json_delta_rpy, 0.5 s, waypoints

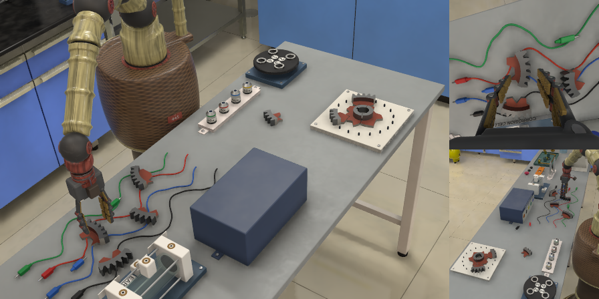R 573 -477 64, 0 0 -100, -15 99 0, 63. Base. Camera 1888 -788 1304, -68 40 -62, 55 83 -7

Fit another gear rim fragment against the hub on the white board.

{"arm": {"position": {"x": -11.9, "y": 0.8, "z": -32.4}, "grip": 0.18}, "base": {"forward": 0.1, "left": 0.1, "turn_left": 0.0}}
